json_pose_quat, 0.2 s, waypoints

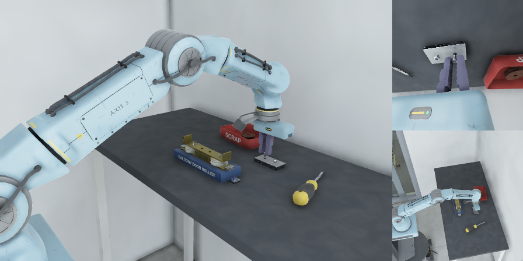R 733 2 39, 0 1 -100, -6 100 1, 10. Base. Camera 9 -577 412, 60 73 -33, 77 -63 1
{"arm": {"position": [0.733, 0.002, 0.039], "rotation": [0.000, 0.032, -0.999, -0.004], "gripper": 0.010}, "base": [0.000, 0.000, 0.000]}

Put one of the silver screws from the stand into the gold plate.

{"arm": {"position": [0.710, 0.015, 0.053], "rotation": [0.001, 0.248, -0.969, -0.004], "gripper": 0.000}}
